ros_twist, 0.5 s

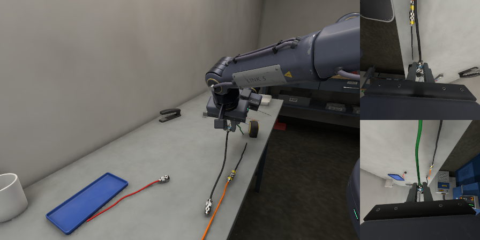R 552 -32 995, 8 80 -60, -99 -2 -16, 14. L 546 61 1004, 4 -54 -84, 100 7 0, 17. Camera 380 627 1275, 49 -78 -40, -85 -53 -2

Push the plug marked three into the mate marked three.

right_twist: {linear: {x: 0.006, y: 0.022, z: 0.017}, angular: {x: -0.47, y: -0.61, z: 0.14}}
right_gripper: {position: 0.000}
left_twist: {linear: {x: -0.005, y: -0.029, z: 0.005}, angular: {x: 0.22, y: 0.04, z: 0.26}}
left_gripper: {position: 0.000}
